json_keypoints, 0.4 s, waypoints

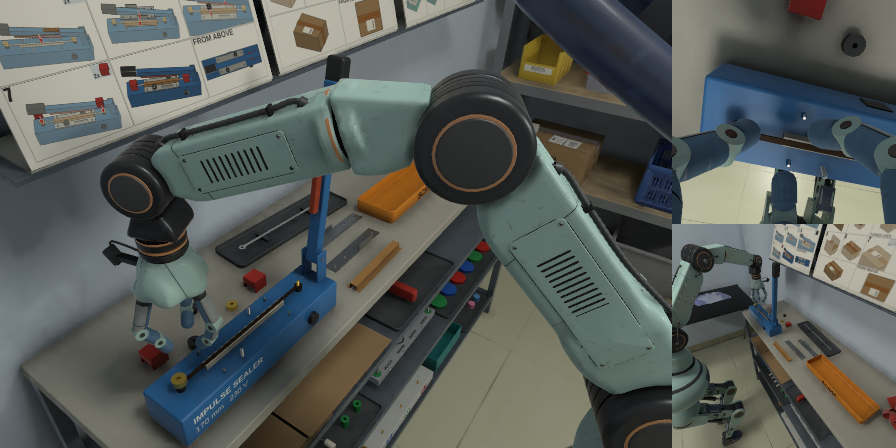R 499 213 965, 0 -1 -100, -28 -96 1, 36, tips 0 -26 147, 23 13 147, -22 13 146. Base. Camera 51 494 1489, 47 -68 -57, -82 -58 1
{"arm": {"points": [499.3, 214.2, 1084.6, 507.0, 239.6, 964.2, 491.5, 185.6, 964.9], "thumb": [0.0, -26.2, 147.1], "index": [22.6, 13.3, 146.7], "middle": [-22.3, 13.0, 146.2]}, "base": [0.0, 0.0, 0.000]}

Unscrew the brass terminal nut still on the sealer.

{"arm": {"points": [477.9, 249.5, 1074.6, 499.0, 268.3, 954.6, 457.4, 230.0, 954.6], "thumb": [0.0, -26.4, 147.2], "index": [22.9, 13.5, 146.8], "middle": [-22.3, 13.2, 146.6]}, "base": [-0.4, 0.1, 0.001]}
